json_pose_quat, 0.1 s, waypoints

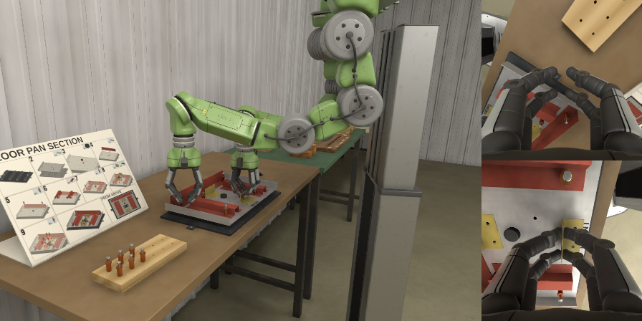R 343 -20 911, -1 0 -100, -96 28 1, 0, tips 19 -4 146, 18 7 146, -18 5 146, -18 -6 145. L 489 202 971, 0 0 -100, 97 26 0, 11, tips 19 13 146, 18 -14 146, -18 -14 146, -18 14 146. Base. Camera 212 1151 1352, 12 -96 -27, -99 -13 2
{"right": {"position": [0.343, -0.020, 0.911], "rotation": [0.005, 0.599, -0.801, -0.004], "gripper": 0.000, "thumb": [0.019, -0.004, 0.146], "index": [0.018, 0.007, 0.146], "middle": [-0.018, 0.005, 0.146], "ring": [-0.018, -0.006, 0.145]}, "left": {"position": [0.489, 0.202, 0.971], "rotation": [0.002, -0.608, -0.794, 0.001], "gripper": 0.011, "thumb": [0.019, 0.013, 0.146], "index": [0.018, -0.014, 0.146], "middle": [-0.018, -0.014, 0.146], "ring": [-0.018, 0.014, 0.146]}, "base": [0.000, 0.000, 0.000]}

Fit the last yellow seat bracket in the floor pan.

{"right": {"position": [0.344, -0.022, 0.908], "thumb": [0.019, 0.014, 0.135], "index": [0.018, -0.019, 0.130], "middle": [-0.018, -0.022, 0.130], "ring": [-0.018, 0.020, 0.130]}, "left": {"position": [0.489, 0.201, 0.971], "rotation": [0.002, -0.611, -0.791, 0.000], "index": [0.018, -0.014, 0.147], "middle": [-0.018, -0.013, 0.146]}, "base": [0.000, 0.000, 0.001]}
